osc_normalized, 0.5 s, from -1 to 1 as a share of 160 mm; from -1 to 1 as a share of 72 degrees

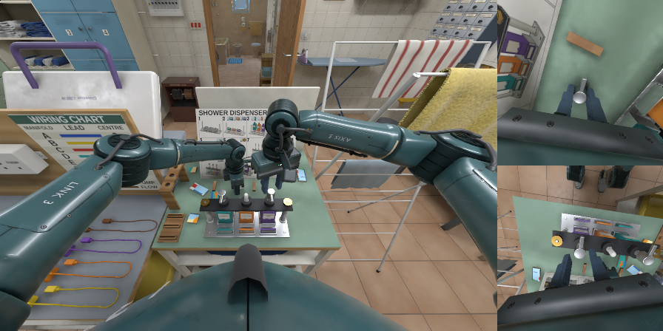R 410 -66 199, 0 0 -100, -36 93 0, 33. L 545 49 15, 0 1 -100, -98 -19 0, 23. Base. Head 0 44. Camera 112 0 565, 72 0 -69, 0 -100 0

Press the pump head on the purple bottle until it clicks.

[0.000, 0.000, -0.004, 0.000, 0.002, 0.000, 0.85, 0.000, 0.000, 0.000, 0.000, 0.000, 0.000, 0.75, 0.000, 0.000, 0.000, 0.000, 0.000]
